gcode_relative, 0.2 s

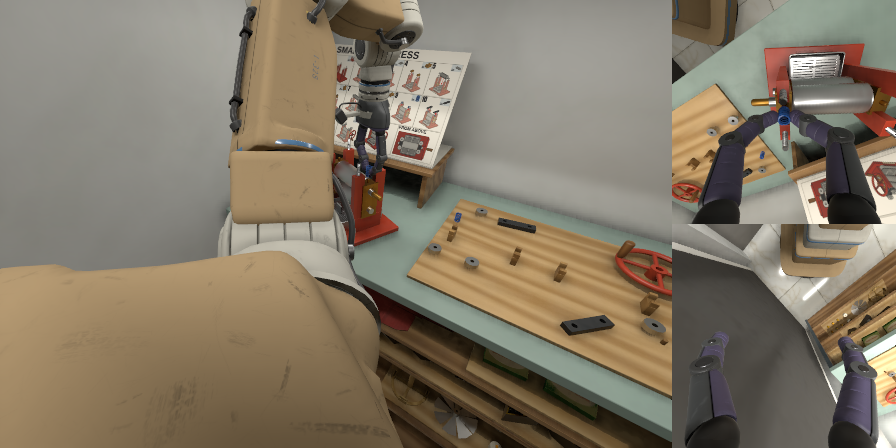R 347 -216 298, 0 0 -100, 0 100 0, 126, tips 0 -74 146, 0 74 147. L 224 677 189, 1 1 -100, -32 95 1, 11, tips 0 14 146, 0 -13 146. Base. Head 80 36. Camera 46 89 479, 14 79 -59, 99 -17 0

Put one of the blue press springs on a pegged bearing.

T2 G91 G1 X0.9 Y0.4 Z-2.0 A0.0 B0.0 C0.0 S0.0
